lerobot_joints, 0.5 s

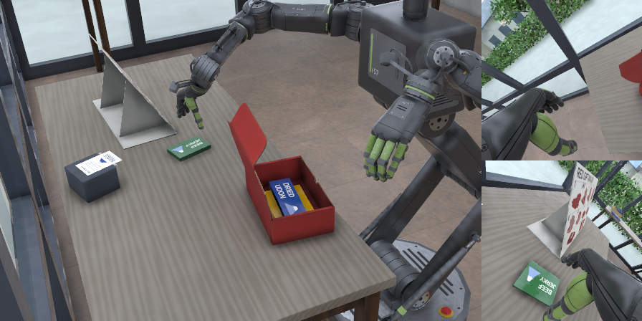R joints 94 41 -106 81 62 -93 116, 568 -347 116, -1 1 -100, 26 -96 -1, 96, tips 15 -10 123, 21 102 125, 4 104 125, -12 105 121, -28 103 103. L joints 70 88 -34 120 80 -95 44, 384 421 336, 1 0 -100, -96 -29 -1, 70, tips 15 -4 125, 21 -89 126, 4 -90 126, -12 -89 121, -27 -92 108. Torso joints 389. Base. Camera 977 1218 975, -29 -79 -54, -92 38 -7
{"right_j1.pos": 93.8, "right_j2.pos": 41.3, "right_j3.pos": -106.4, "right_j4.pos": 80.8, "right_j5.pos": 62.2, "right_j6.pos": -92.8, "right_j7.pos": 116.3, "right_grip.pos": 100, "right_thumb_x.pos": 15.0, "right_thumb_y.pos": -10.2, "right_thumb_z.pos": 123.5, "right_index_x.pos": 21.1, "right_index_y.pos": 102.3, "right_index_z.pos": 125.4, "right_middle_x.pos": 3.9, "right_middle_y.pos": 104.0, "right_middle_z.pos": 125.3, "right_ring_x.pos": -12.3, "right_ring_y.pos": 104.8, "right_ring_z.pos": 121.3, "right_little_x.pos": -27.8, "right_little_y.pos": 103.2, "right_little_z.pos": 102.9, "left_j1.pos": 69.5, "left_j2.pos": 88.3, "left_j3.pos": -33.8, "left_j4.pos": 119.6, "left_j5.pos": 79.9, "left_j6.pos": -95.3, "left_j7.pos": 43.9, "left_grip.pos": 73, "left_thumb_x.pos": 15.2, "left_thumb_y.pos": -4.0, "left_thumb_z.pos": 124.6, "left_index_x.pos": 21.2, "left_index_y.pos": -89.1, "left_index_z.pos": 126.0, "left_middle_x.pos": 3.6, "left_middle_y.pos": -89.5, "left_middle_z.pos": 125.6, "left_ring_x.pos": -12.3, "left_ring_y.pos": -89.5, "left_ring_z.pos": 121.5, "left_little_x.pos": -27.0, "left_little_y.pos": -91.8, "left_little_z.pos": 108.3, "t1.pos": 388.6, "forward.pos": 0.0, "left.pos": 0.0, "turn_left.pos": 0.0}

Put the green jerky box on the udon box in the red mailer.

{"right_j1.pos": 89.7, "right_j2.pos": 40.4, "right_j3.pos": -106.0, "right_j4.pos": 76.4, "right_j5.pos": 59.2, "right_j6.pos": -88.8, "right_j7.pos": 115.1, "right_grip.pos": 100, "right_thumb_x.pos": 15.0, "right_thumb_y.pos": -10.2, "right_thumb_z.pos": 123.5, "right_index_x.pos": 21.2, "right_index_y.pos": 104.4, "right_index_z.pos": 125.2, "right_middle_x.pos": 4.0, "right_middle_y.pos": 104.2, "right_middle_z.pos": 125.3, "right_ring_x.pos": -12.3, "right_ring_y.pos": 105.4, "right_ring_z.pos": 121.1, "right_little_x.pos": -27.8, "right_little_y.pos": 103.3, "right_little_z.pos": 102.9, "left_j1.pos": 69.5, "left_j2.pos": 88.4, "left_j3.pos": -33.8, "left_j4.pos": 119.7, "left_j5.pos": 79.9, "left_j6.pos": -95.0, "left_j7.pos": 44.0, "left_grip.pos": 73, "left_thumb_x.pos": 15.3, "left_thumb_y.pos": -3.9, "left_thumb_z.pos": 124.5, "left_index_x.pos": 21.2, "left_index_y.pos": -89.8, "left_index_z.pos": 125.8, "left_middle_x.pos": 3.6, "left_middle_y.pos": -89.7, "left_middle_z.pos": 125.6, "left_ring_x.pos": -12.2, "left_ring_y.pos": -89.7, "left_ring_z.pos": 121.7, "left_little_x.pos": -27.0, "left_little_y.pos": -91.8, "left_little_z.pos": 108.4, "t1.pos": 389.6, "forward.pos": 0.0, "left.pos": 0.0, "turn_left.pos": 0.0}
